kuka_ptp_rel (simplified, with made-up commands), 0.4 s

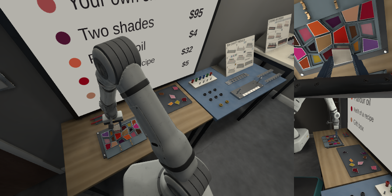R joints -35 39 118 0 23 30, 437 264 50, 0 0 -100, -10 100 0, 47. Torso joints 484. Base. Camera 1 137 774, 66 -11 -74, -17 -99 0

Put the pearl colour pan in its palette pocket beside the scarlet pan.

PTP_REL {A1 -0.42, A2 0.67, A3 -0.32, A4 -0.37, A5 -0.11, A6 0.13}
GRIP(36.8)
